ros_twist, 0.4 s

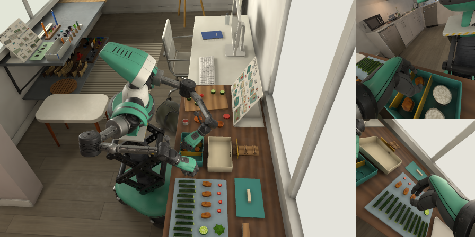R 371 -457 1056, 0 0 -100, 98 17 -1, 13, tips 15 33 125, 24 61 125, 6 61 125, -10 40 66, -21 39 59. L 328 -159 909, -35 14 -93, 69 70 -16, 20, tips 15 -22 124, 15 -71 125, 7 -43 74, -10 -40 66, -21 -39 59. Base. Camera 475 -1284 2214, -11 72 -69, 99 9 -7

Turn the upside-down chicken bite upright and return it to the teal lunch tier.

right_twist: {linear: {x: 0.000, y: 0.000, z: 0.000}, angular: {x: 0.00, y: 0.00, z: 0.00}}
right_gripper: {position: 0.013}
right_thumb: {thumb_x: 0.000, thumb_y: 0.000, thumb_z: 0.000}
right_index: {index_x: 0.000, index_y: 0.000, index_z: 0.000}
right_middle: {middle_x: 0.000, middle_y: 0.000, middle_z: 0.000}
right_ring: {ring_x: 0.000, ring_y: 0.000, ring_z: 0.000}
right_little: {little_x: 0.000, little_y: 0.000, little_z: 0.000}
left_twist: {linear: {x: 0.002, y: -0.001, z: -0.032}, angular: {x: -0.05, y: -0.04, z: 0.02}}
left_gripper: {position: 0.020}
left_thumb: {thumb_x: 0.000, thumb_y: 0.000, thumb_z: 0.000}
left_index: {index_x: 0.000, index_y: 0.000, index_z: 0.000}
left_middle: {middle_x: 0.000, middle_y: 0.000, middle_z: 0.000}
left_ring: {ring_x: 0.000, ring_y: 0.000, ring_z: 0.000}
left_little: {little_x: 0.000, little_y: 0.000, little_z: 0.000}
cmd_vel: {linear: {x: 0.000, y: 0.000}, angular: {z: 0.000}}
